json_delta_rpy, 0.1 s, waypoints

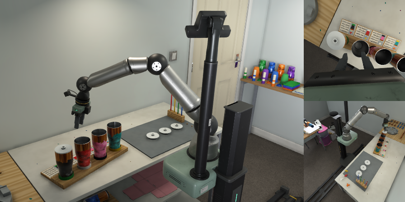R 498 442 296, 16 12 -98, 58 -81 0, 40. Base. Camera -766 1060 986, 70 -61 -38, -65 -76 2

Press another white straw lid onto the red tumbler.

{"arm": {"position": {"x": 7.4, "y": -73.2, "z": -14.0}, "rotation": {"roll": -0.4, "pitch": 0.5, "yaw": -3.7}}, "base": {"forward": 0.0, "left": 0.6, "turn_left": 0.0}}
